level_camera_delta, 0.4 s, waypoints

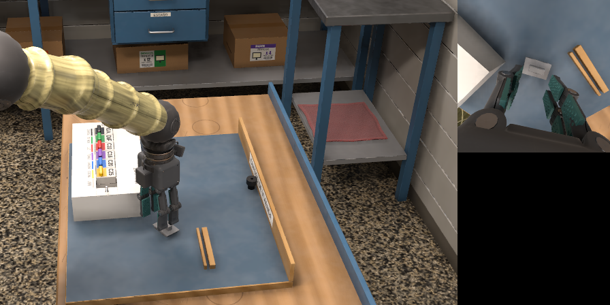R -113 976 1225, 0 100 -1, 67 0 -74, 48. Camera 1050, 2 55 83, 100 -4 0

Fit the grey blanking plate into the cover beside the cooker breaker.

R503528502500501500500
